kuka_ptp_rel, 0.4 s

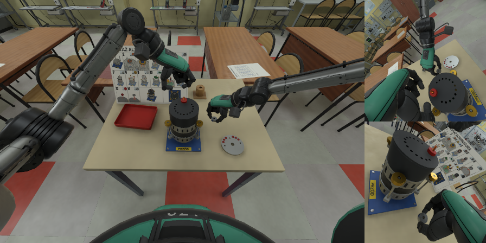R joints -57 135 33 111 87 -14 16, 471 -141 930, 0 0 -100, 68 73 0, 9, tips 15 30 124, 16 64 125, 6 45 63, -10 43 56, -22 42 51. L joints 62 25 -43 96 76 -89 -23, 478 15 1077, -1 1 -100, -20 98 1, 18, tips 16 -23 106, 17 -69 106, 6 -44 74, -10 -40 65, -21 -40 59. Torso joints 316. Base. Head 0 48. Camera 103 0 1366, 63 0 -78, 0 -100 0

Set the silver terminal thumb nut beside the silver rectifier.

R: PTP_REL {A1 -9.35, A2 3.18, A3 -0.06, A4 -4.08, A5 -36.21, A6 2.89, A7 35.51}
R: GRIP(0.0)
L: PTP_REL {A1 -0.96, A2 -2.22, A3 -1.90, A4 -2.91, A5 -0.90, A6 1.91, A7 -2.90}
L: GRIP(20.1)
L: SET_thumb({thumb_x -0.6, thumb_y 10.3, thumb_z 2.4})
L: SET_index({index_x -1.8, index_y -12.4, index_z 4.6})
L: SET_middle({middle_x 0.0, middle_y 0.3, middle_z 3.3})
L: SET_ring({ring_x 0.0, ring_y 0.0, ring_z 1.9})
L: SET_little({little_x -0.2, little_y 0.1, little_z 1.9})
SET_torso({t1 1.6})
